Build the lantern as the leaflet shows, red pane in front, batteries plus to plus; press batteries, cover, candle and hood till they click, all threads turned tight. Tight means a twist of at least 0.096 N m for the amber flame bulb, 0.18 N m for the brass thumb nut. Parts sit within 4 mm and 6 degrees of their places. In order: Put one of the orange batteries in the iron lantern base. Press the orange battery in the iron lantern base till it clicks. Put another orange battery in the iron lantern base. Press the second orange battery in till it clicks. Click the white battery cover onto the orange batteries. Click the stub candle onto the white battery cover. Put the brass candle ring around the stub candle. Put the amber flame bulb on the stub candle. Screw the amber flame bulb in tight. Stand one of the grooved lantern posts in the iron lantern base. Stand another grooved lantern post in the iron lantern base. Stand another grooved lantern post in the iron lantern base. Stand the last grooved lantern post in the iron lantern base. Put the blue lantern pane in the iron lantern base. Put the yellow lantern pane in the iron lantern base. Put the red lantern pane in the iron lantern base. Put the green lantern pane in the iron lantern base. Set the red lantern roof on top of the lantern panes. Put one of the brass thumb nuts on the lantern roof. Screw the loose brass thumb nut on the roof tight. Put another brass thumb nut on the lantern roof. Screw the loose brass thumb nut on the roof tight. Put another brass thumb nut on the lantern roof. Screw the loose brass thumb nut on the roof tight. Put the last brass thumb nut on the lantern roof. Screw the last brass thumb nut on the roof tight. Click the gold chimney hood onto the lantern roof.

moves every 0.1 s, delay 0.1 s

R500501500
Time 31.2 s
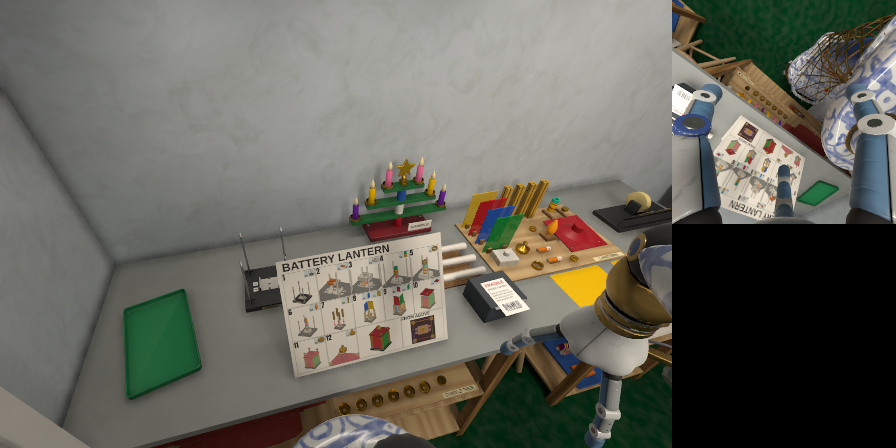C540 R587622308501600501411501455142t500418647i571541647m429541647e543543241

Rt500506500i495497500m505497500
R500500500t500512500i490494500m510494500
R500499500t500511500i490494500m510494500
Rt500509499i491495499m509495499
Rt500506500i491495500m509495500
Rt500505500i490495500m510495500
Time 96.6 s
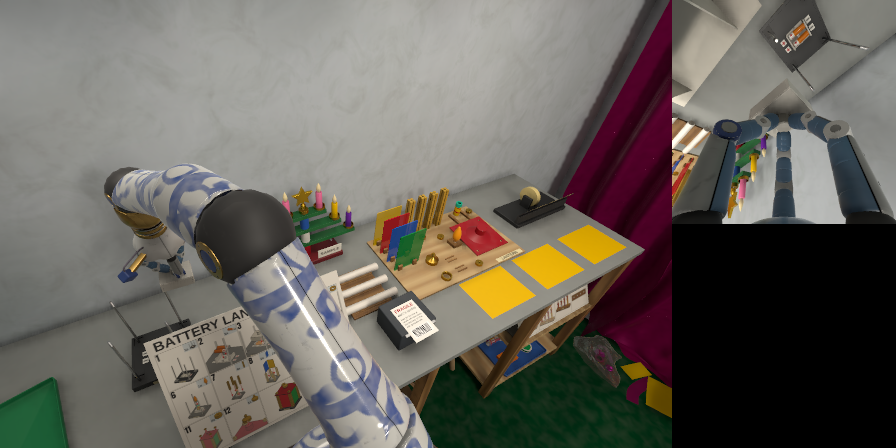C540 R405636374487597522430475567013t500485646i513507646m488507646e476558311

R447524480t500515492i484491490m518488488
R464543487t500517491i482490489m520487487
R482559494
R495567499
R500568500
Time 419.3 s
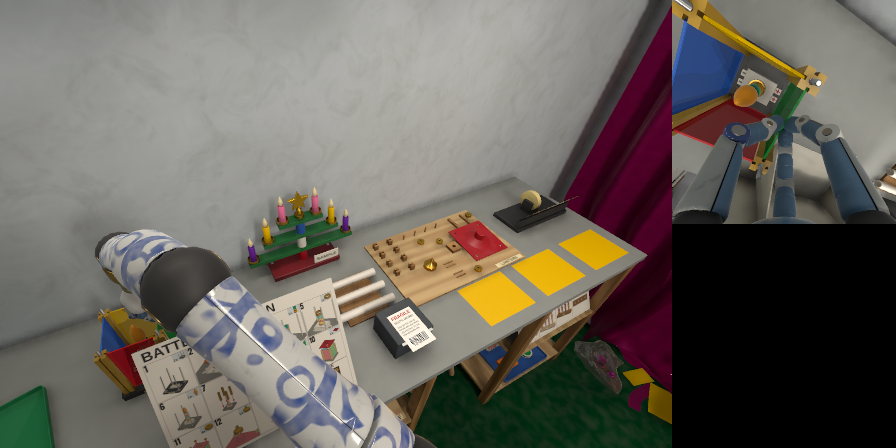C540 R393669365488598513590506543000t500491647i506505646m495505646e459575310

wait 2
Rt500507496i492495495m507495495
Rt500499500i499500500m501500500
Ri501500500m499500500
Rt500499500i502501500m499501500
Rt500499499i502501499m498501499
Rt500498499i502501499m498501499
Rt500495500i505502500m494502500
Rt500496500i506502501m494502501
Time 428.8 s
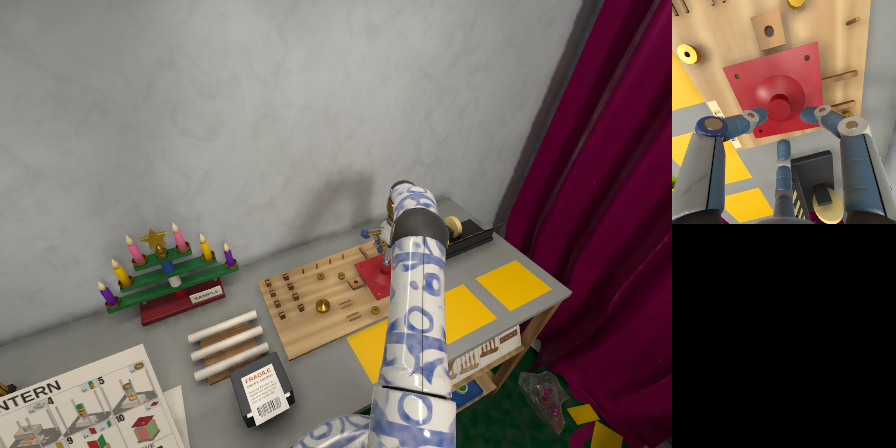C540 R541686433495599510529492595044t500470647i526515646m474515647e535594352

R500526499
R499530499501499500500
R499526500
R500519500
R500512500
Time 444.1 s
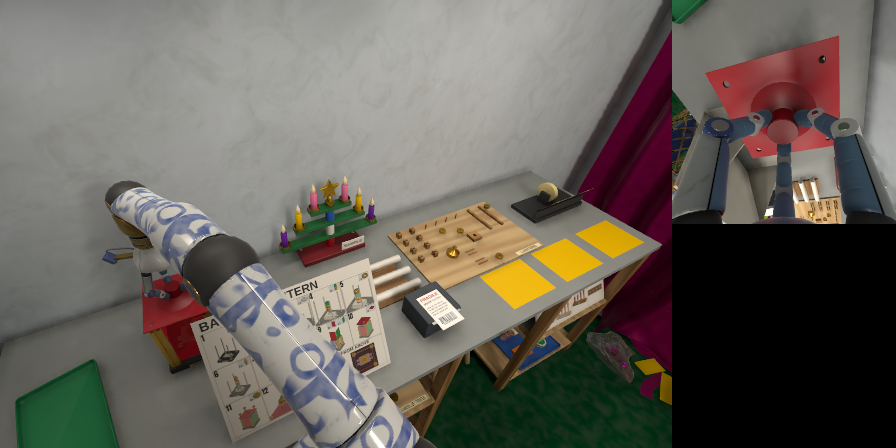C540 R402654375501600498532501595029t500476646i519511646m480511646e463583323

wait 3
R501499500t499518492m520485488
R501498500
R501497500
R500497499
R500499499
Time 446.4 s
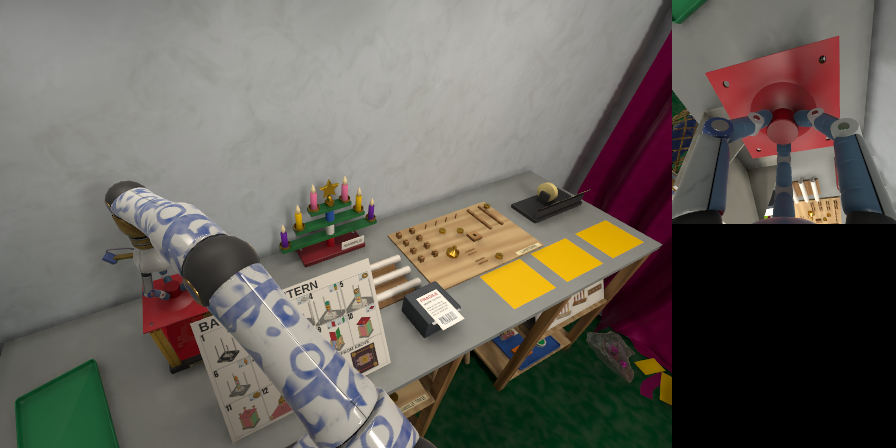C540 R402654375501600499532501595029t500476646i519511646m480511646e463582323

hold
hold
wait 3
R501499500
R501498500
R501497500
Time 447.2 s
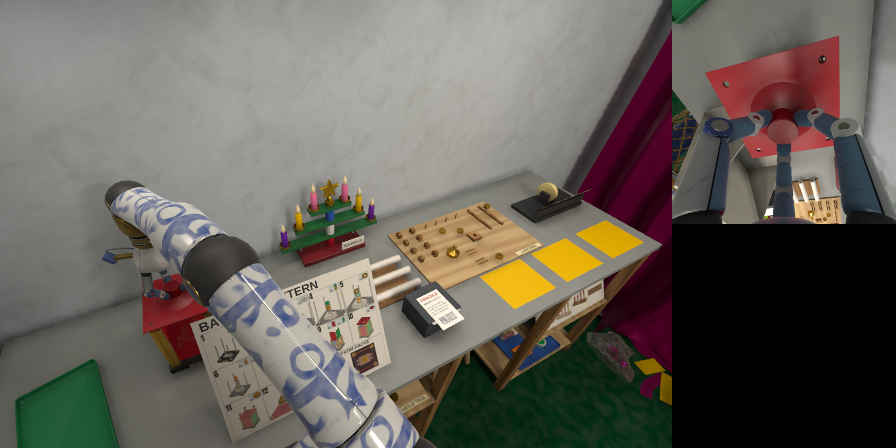C540 R403654375501600498532501595029t500476646i519511646m480511646e463582323

R500497500499500499500
R500499500
R500502499
R501502499
Rt499518492i482489491m520484488
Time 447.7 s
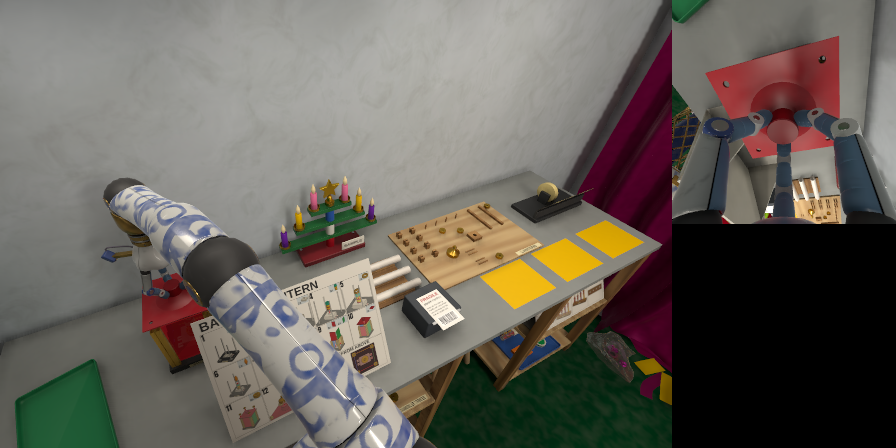C540 R403653375502600498532502595029t500476646i519511646m480511646e463583323

hold
hold
hold
hold
hold
R500501500501500501500
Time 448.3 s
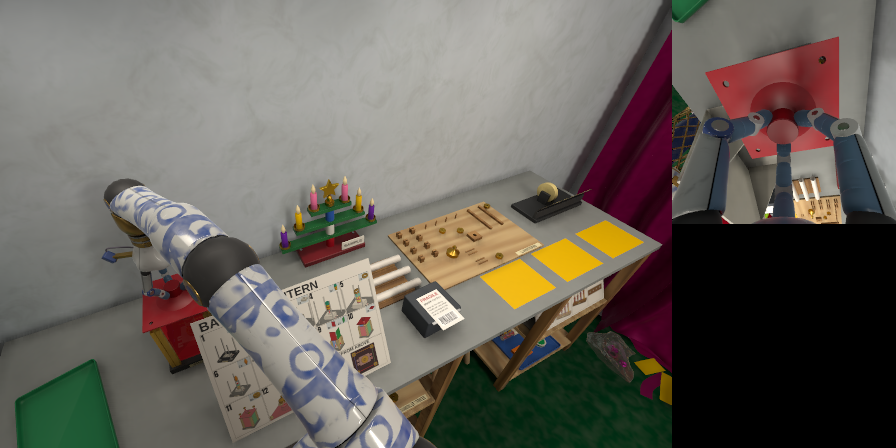C540 R403653375502600498532502595029t500476646i519511646m480511646e463583323

hold
R501502499501500501500
R500503500
R500504500
R500505500
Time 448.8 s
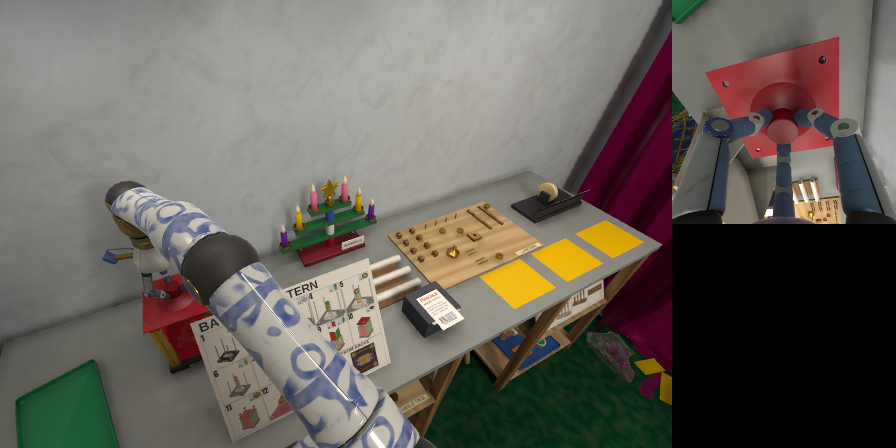C540 R403654375500600499532501595029t500476646i519511646m480511646e464581323

R500500500
R500500500
hold
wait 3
R501499500
R501498500
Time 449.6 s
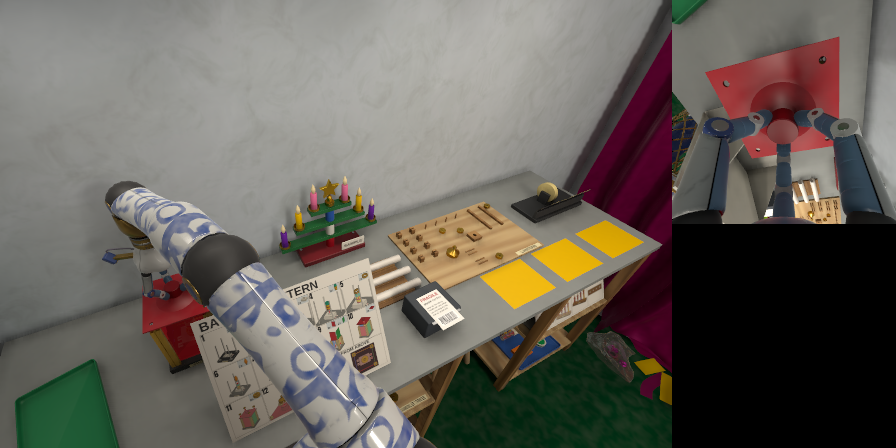C540 R402654375500600499532501595029t500476646i519511646m480511646e464582323

R501497500500499500500
R500497500
R500499499
R500502499
hold
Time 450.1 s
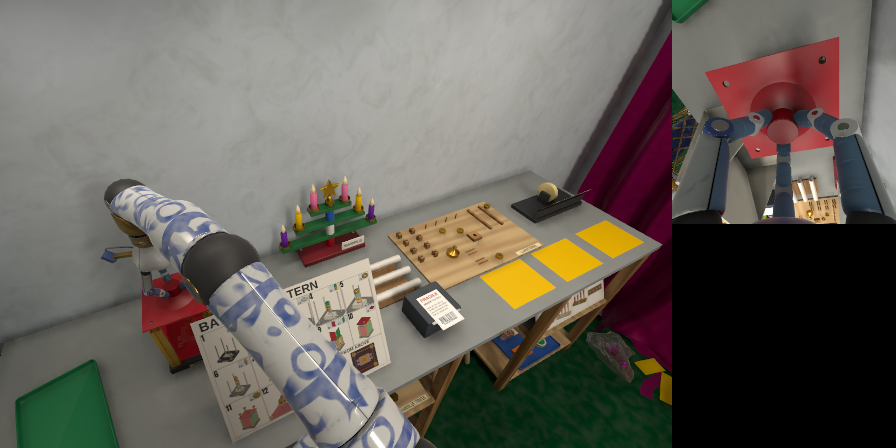C540 R403653375500600499531501595029t500476646i519511646m480511646e464581323

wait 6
R501501500
hold
R500502500
R500503500
R500504500
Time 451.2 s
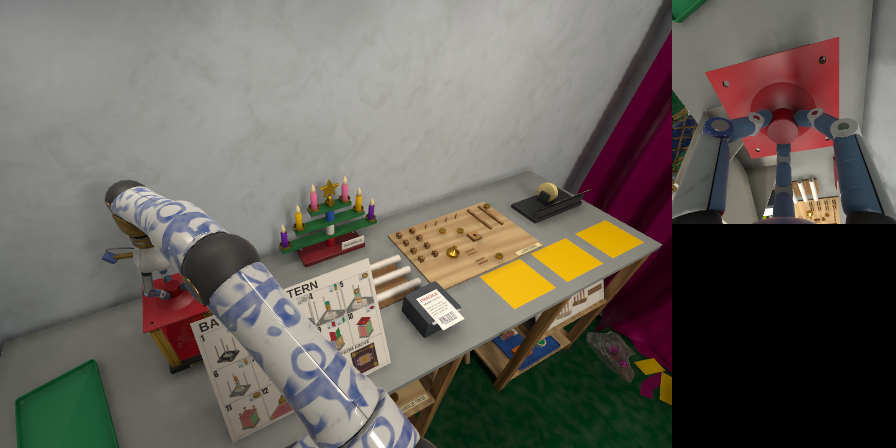C540 R403653375500600499531501595029t500476646i519511646m480511646e464581323

R501505500
R500500500
R500500500
Rt499519491i483488490m521485488
hold
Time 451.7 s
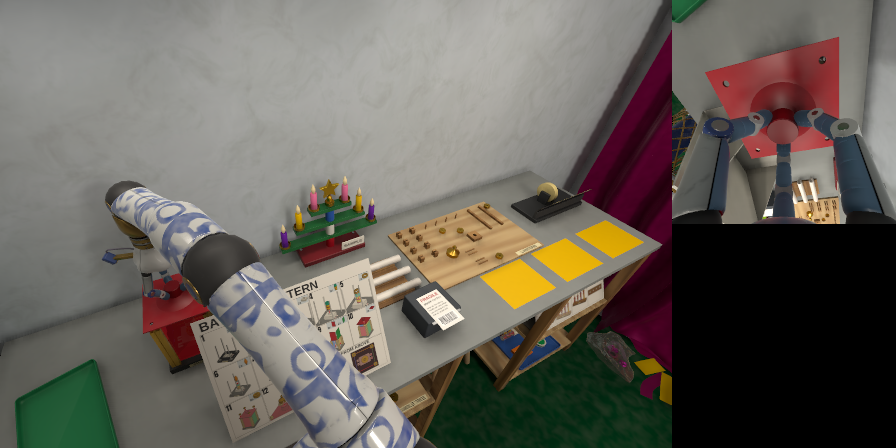C540 R403654375500600499531501595029t500476646i519511646m480511646e464581323

hold
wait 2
R501500500499500500500
R501499500
R500498501
R499499501
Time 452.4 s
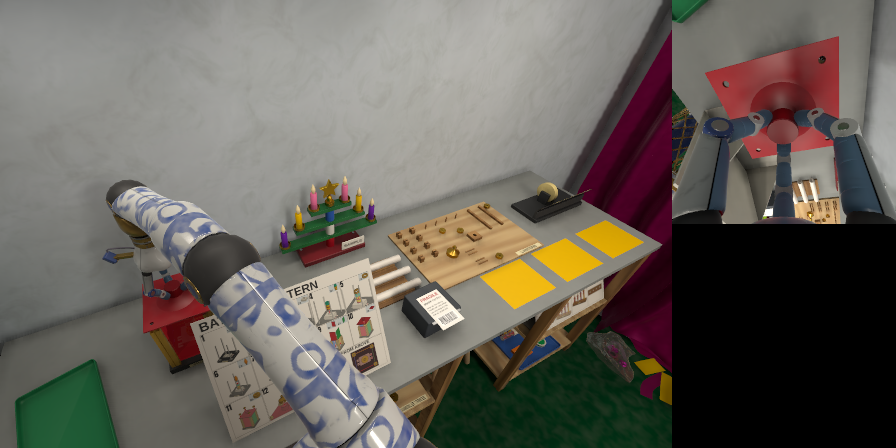C540 R403653375500600498531502595029t500476646i519511646m480511646e464582323

R499500501
R499501501
hold
hold
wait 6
R500501501
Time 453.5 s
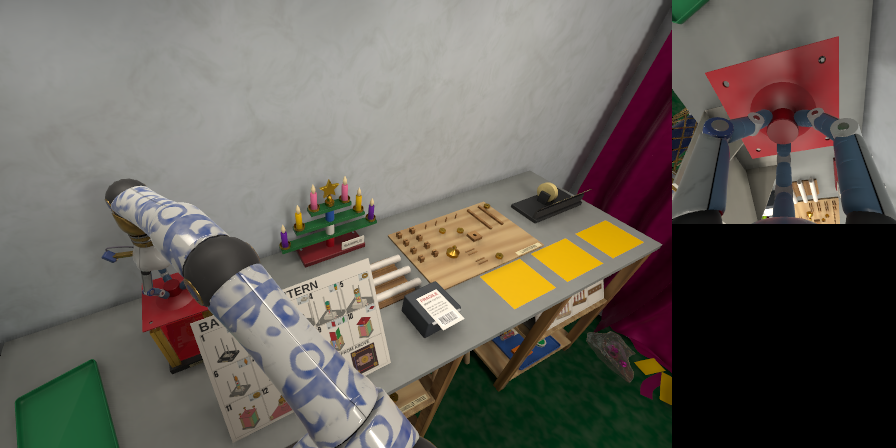C540 R402653375500600498531502595029t500476646i519511646m480511646e463583323

R500502501500500499500
R500503501
R500504500
R500505500
R500505500
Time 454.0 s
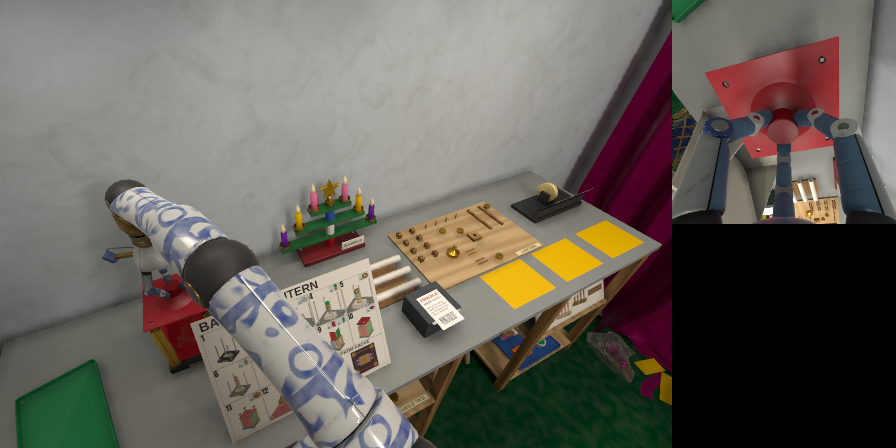C540 R402654376501600498531501595029t500476646i519511646m480511646e463585324

R500505499
R501506499
R501506500
R500506500
R500505500
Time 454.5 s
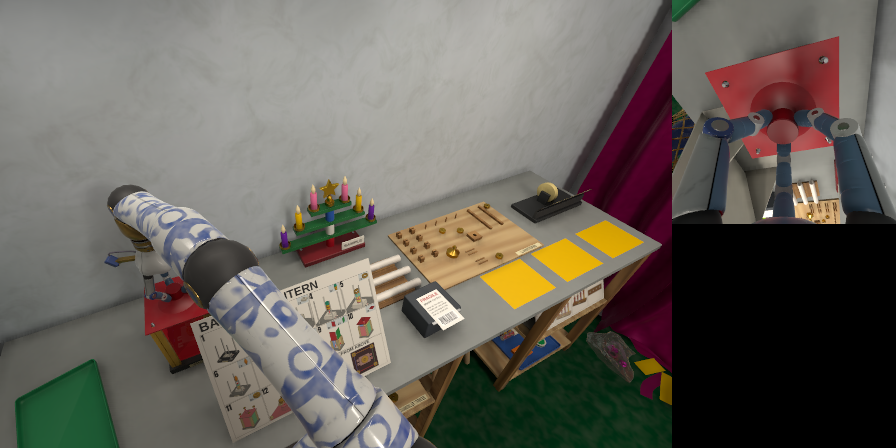C540 R402657376501600498531501595029t500476646i519511646m480511646e463585324

R500504500
hold
R500500500
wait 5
R501501500t499517492i485490492m519486489
Rt500508497i493495497m509494496
Rt500499500i500500501m500500501
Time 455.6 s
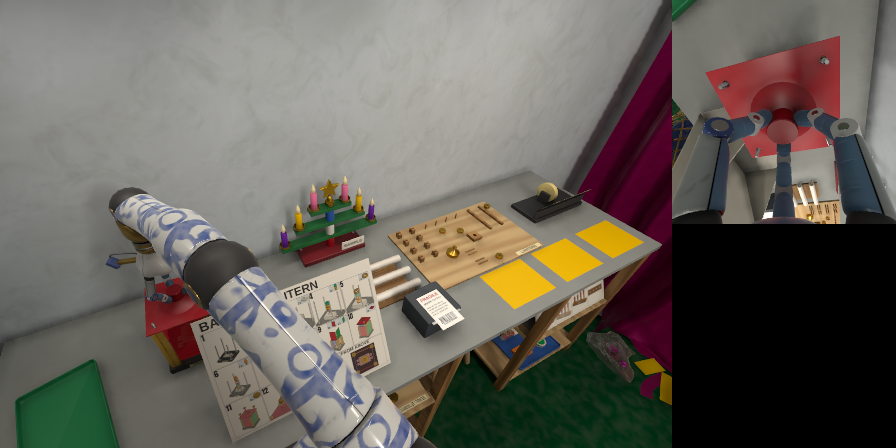C540 R402658376501600498531501595029t500476646i519511646m480511646e462586324

Ri501501500m499501500
Rt500499500i501501500m499501500
Rt500499499i502501499m498501499
Rt500497500i502501500m497501500
Ri502501500m498501500
Rt500499500i502501500m498501500
R500491500i502501500
R502477501500499500500
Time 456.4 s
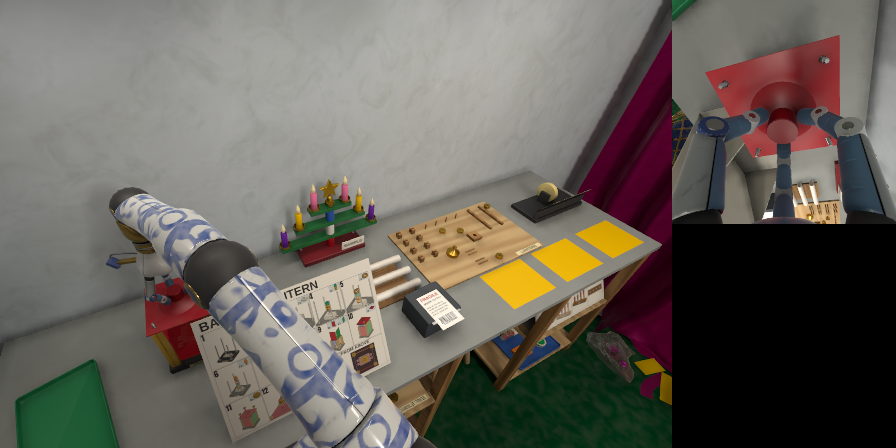C540 R402658376501600498531501595039t500472647i523513646m476514647e462586324

R513468506500494500500i501501500
R528466513500487500500t500501500m501500500
R538465517500482500500t500503499i497499499m504498498
R541465519500481500500t500500501i500500501m501500500
R543468519500481500500t500502499i497498499m504498499
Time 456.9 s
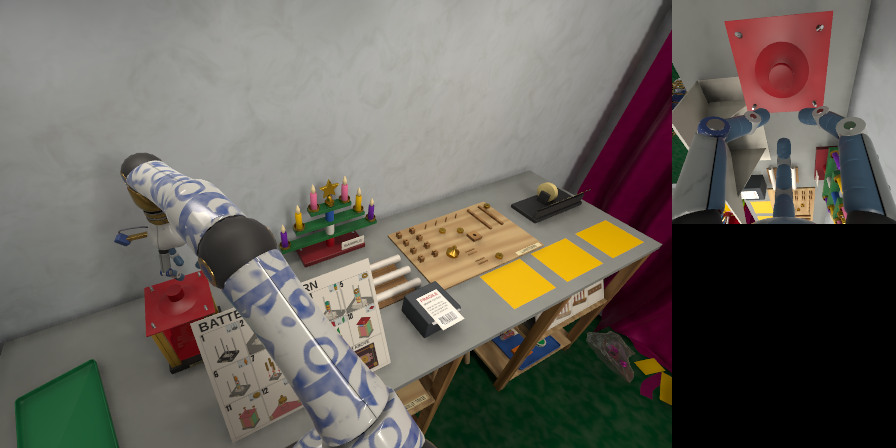C540 R414640382501600499511501599037t500474646i523513646m477513646e470576324

R544471519499482500500t500509497i488493496m512493496
R548478517499483500500t500501500i499500500m499500500
R552487516500484499500m497502501
R554496514500486499500
R554503512500489500500
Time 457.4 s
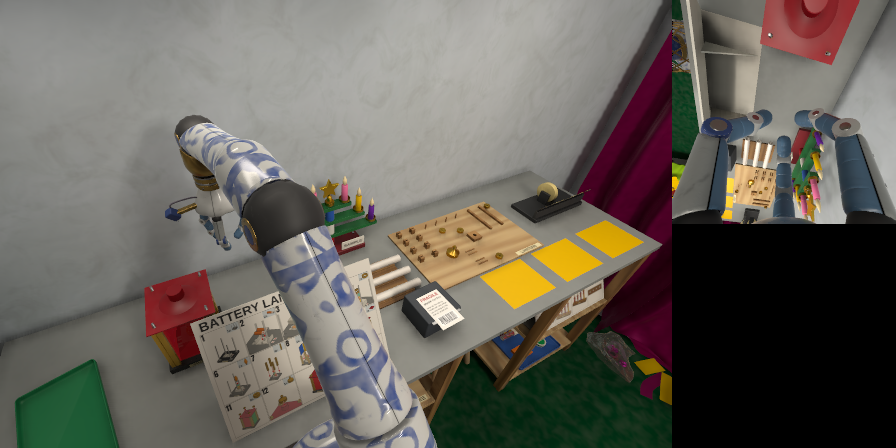C540 R440628391501600500479500598032t500475646i520512646m479512646e485563326

R555508511500490500500
R556510511500491500500
R555510511499491499500
R555510510499490499500
R555510510500490500500
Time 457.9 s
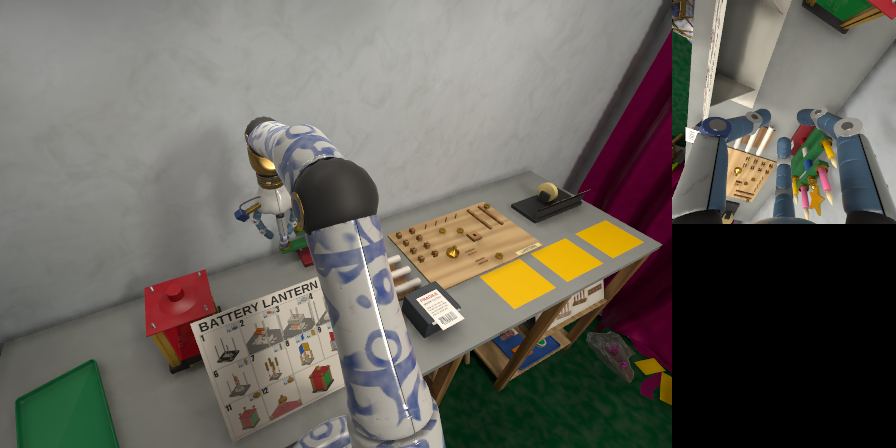C540 R469632398501600500461501592035t500474646i522513646m478513646e500555325

R555510511500491500500
R555510511500491500500
R555510511500491500500
R556510510500491500500
R555510510500490500500
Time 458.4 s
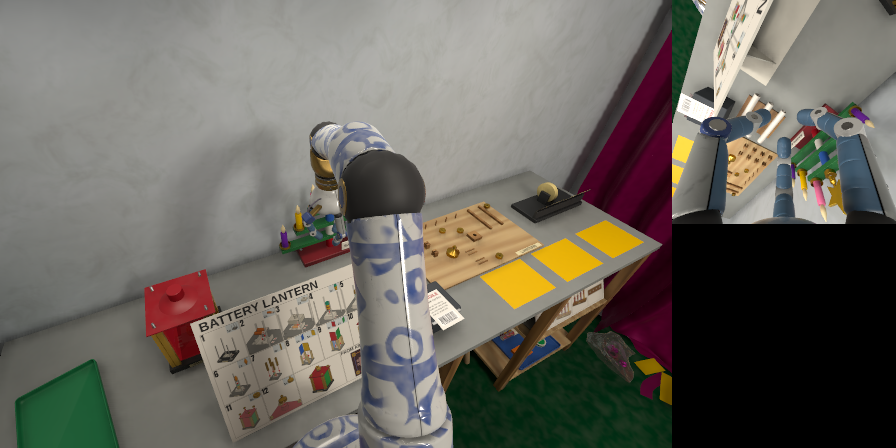C540 R499637404500600500446500584035t500474646i522513646m478513646e513554327

R555510511500490500500
R555511511500491500500
R555511511500491500500
R554510511500490499500
R554510511501490499500
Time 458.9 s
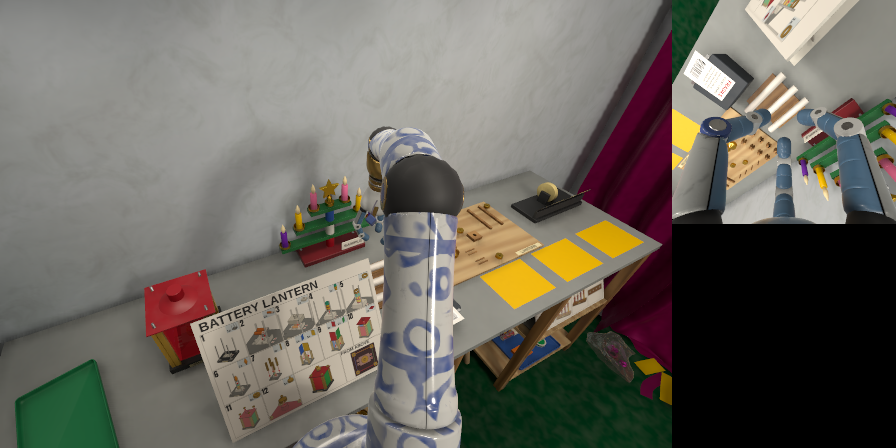C540 R528642410500600499431500573035t500474646i522513646m478513646e526558331

R555510510501491500500
R555510510500491500500
R555511511500491500500
R551518511501491500500
R547527509501491500500
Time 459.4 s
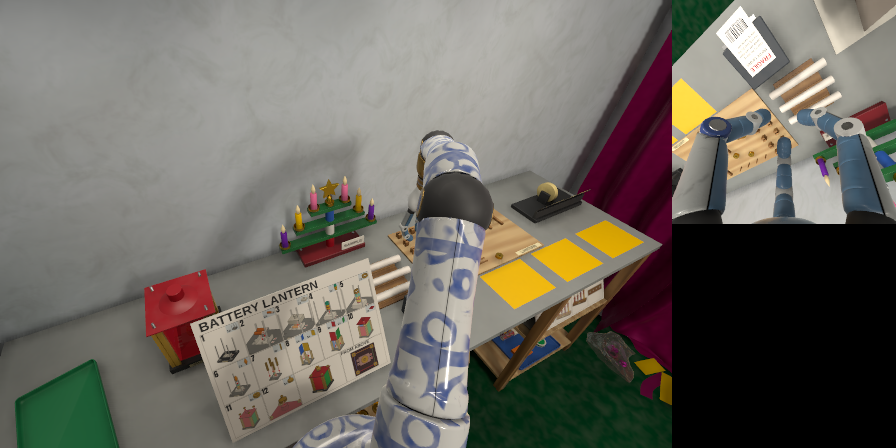C540 R558648416500600499420500559035t500474646i522513646m478513646e540568338

R535538507501494499500
R521549505501497499500
R509555502
R502558500500499500500
R499549500
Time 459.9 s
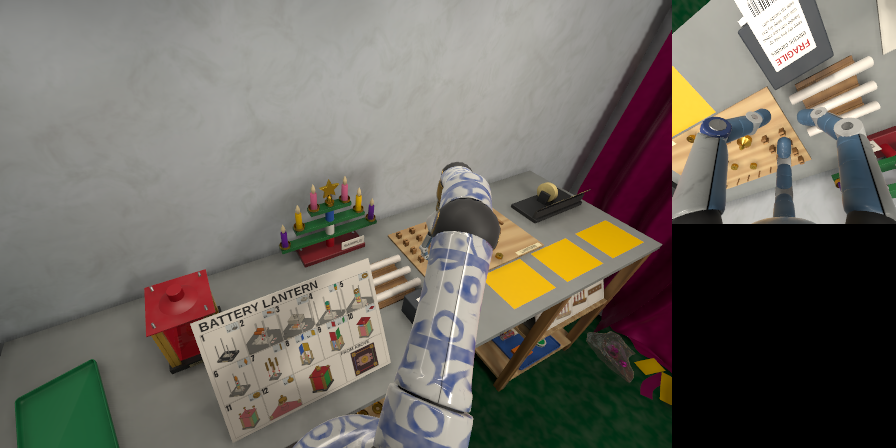C540 R571671419500600500415500553035t500474646i522513646m478513646e549583344

R499534500
R499518500
R499508500
hold
hold
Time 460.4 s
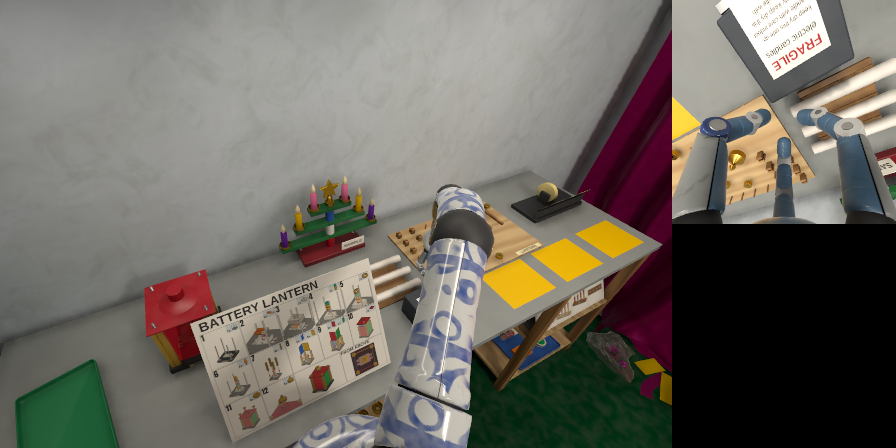C540 R571683419500600500415500552035t500474646i522513646m478513646e550590347

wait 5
R499501500 B500499500
B500495500
B500489500
R501501500 B500481500
B500474500
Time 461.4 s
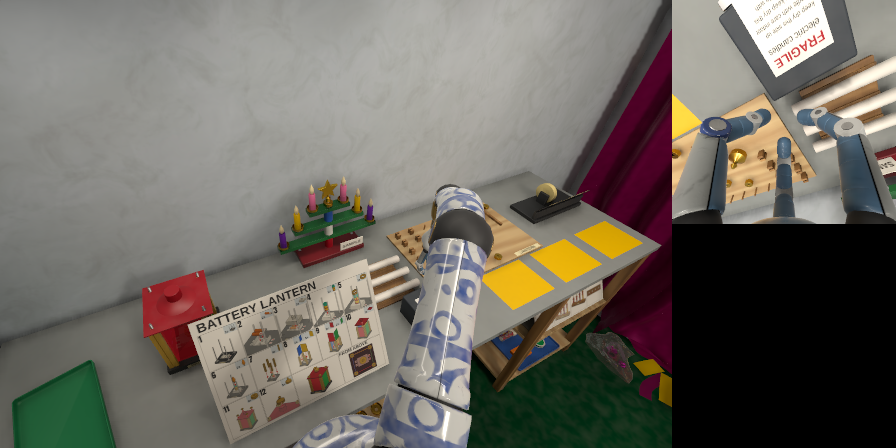C540 R571683419500600500415500552035t500474646i522513646m478513646e550590347

B500467499
B500462499
B501457500
B501453500
B500449499
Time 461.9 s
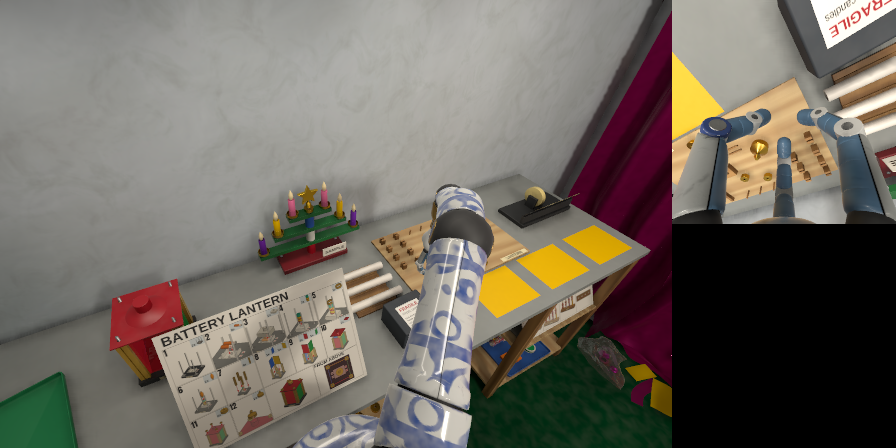C540 R571683419500600500415500552035t500474646i522513646m478513646e550590347

B500447499
B500447499
B500447499
B500448500
B501451500
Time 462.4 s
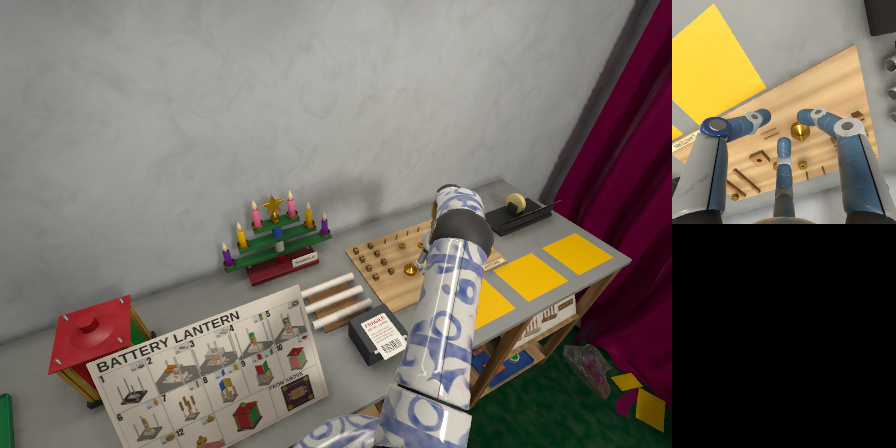C540 R571683419500600500415500552035t500474646i522513646m478513646e550590347

B501455499
B500459499
B500464500
B500470500
B500477500
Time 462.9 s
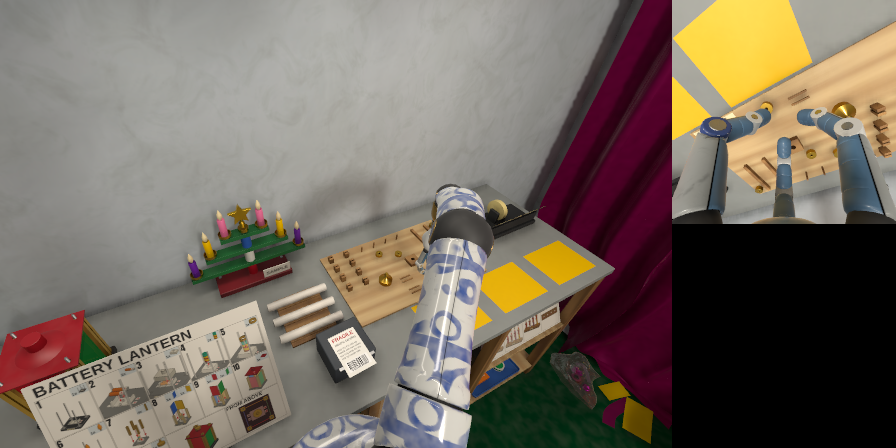C540 R571683419500600500415500552035t500474646i522513646m478513646e549590347

B500484500
B500492500
hold
hold
R501508501
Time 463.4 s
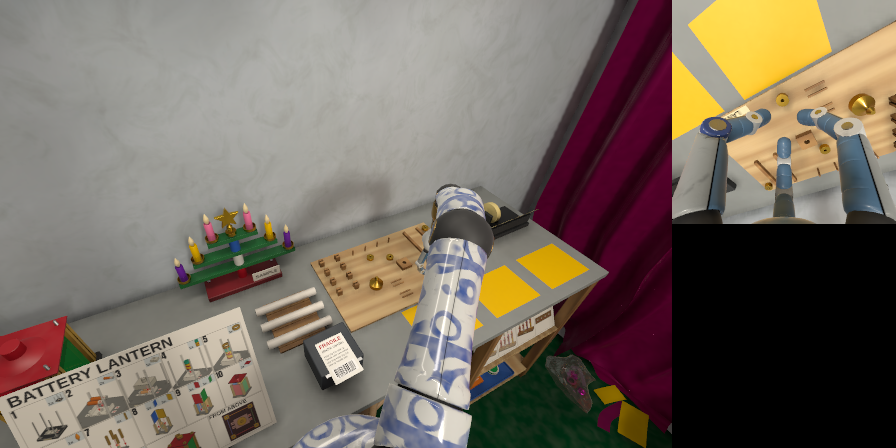C540 R571683419500600500415500552035t500474646i522513646m478513646e550590347

R503516503
R504523504500501500500
R504526504
R503523503
R501516502501500499500
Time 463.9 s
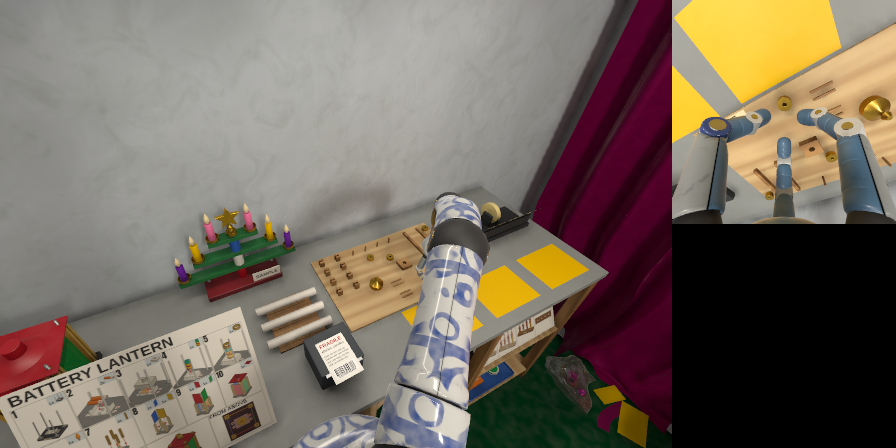C540 R572692420500600499415500553035t500474646i522513646m478513646e551597349

R500508501
R500503500
hold
hold
hold
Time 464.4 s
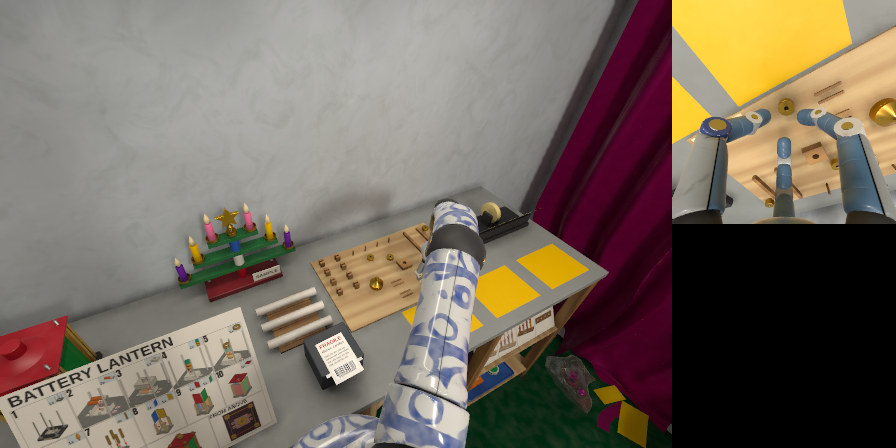C540 R573696421500600500415500553035t500474646i522513646m478513646e551600349

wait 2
R499512499500500501500
R497522497
R498525498500501501500
R498522499
R499516500
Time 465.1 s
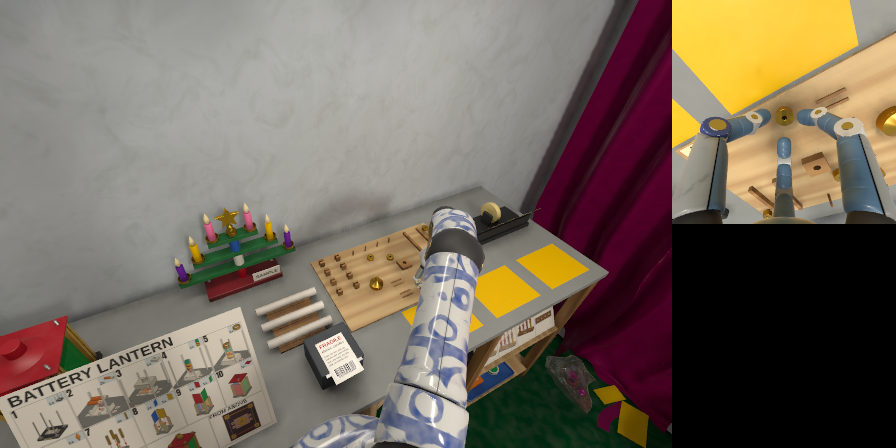C540 R572703420499600500416499554035t500474646i522513646m478513646e551604350

R500510500
hold
hold
R500501500t500502500i499499500m501499500
Rt500505500i497498500m503498500
hold
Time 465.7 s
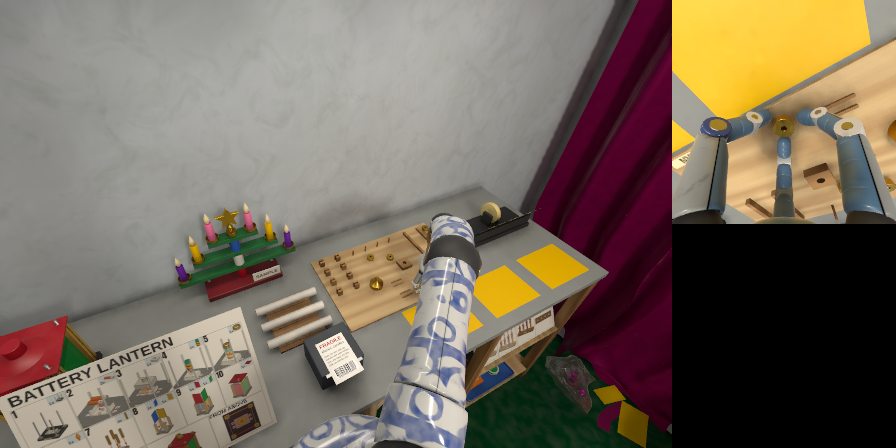C540 R572707420499600500416499554034t500475646i522513646m478513646e552607351

Rt500505500i497498500m503498500
Rt500505500i497498500m503498500
Rt500505500i497498500m503498500
Rt500505500i497498500m504498500
Rt500499500i501500500
